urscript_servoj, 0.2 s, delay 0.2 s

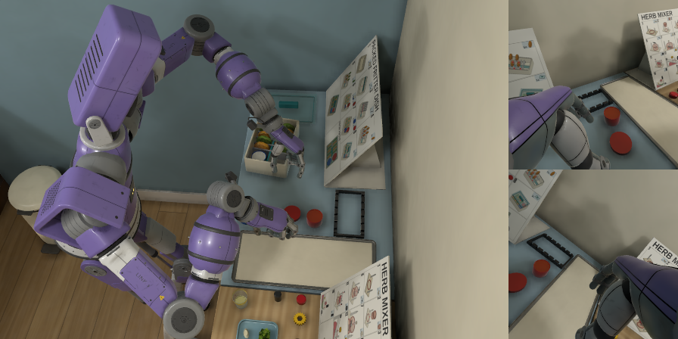R joints 60 34 -46 129 30 -106 59, 435 -100 183, -1 0 -100, 100 -1 -1, 63, tips 15 8 125, 23 86 125, 6 85 126, -10 40 66. L joints 94 63 -100 113 67 -30 55, 465 136 125, -11 -44 -89, -97 23 1, 40, tips 14 -9 124, 15 -84 126, 6 -44 74, -10 -41 66. Torso joints 503. Base. Camera 512 -770 1395, -9 58 -81, 100 5 -8
servoj([1.0474, 0.5937, -0.8092, 2.2569, 0.5240, -1.8571, 1.0284]) # right
rq_move(88) # right
set_thumb([0.015, 0.008, 0.125]) # right
set_index([0.023, 0.086, 0.125]) # right
set_middle([0.006, 0.085, 0.126]) # right
set_ring([-0.010, 0.040, 0.066]) # right
servoj([1.6471, 1.1020, -1.7427, 1.9670, 1.1755, -0.5246, 0.9513]) # left
rq_move(150) # left
set_thumb([0.014, -0.009, 0.124]) # left
set_index([0.015, -0.084, 0.126]) # left
set_middle([0.006, -0.044, 0.074]) # left
set_ring([-0.010, -0.041, 0.066]) # left
set_torso([0.503])
set_base([0.000, 0.000, 0.0000])

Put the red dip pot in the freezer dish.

servoj([1.0474, 0.5944, -0.8085, 2.2578, 0.5242, -1.8570, 1.0284]) # right
set_thumb([0.015, 0.007, 0.125]) # right
servoj([1.4274, 0.7882, -1.5266, 1.9157, 0.5268, -0.9703, 1.7947]) # left
rq_move(149) # left
set_index([0.015, -0.085, 0.126]) # left
set_middle([0.006, -0.044, 0.073]) # left
set_ring([-0.010, -0.041, 0.065]) # left
set_base([0.000, 0.000, -0.0004])
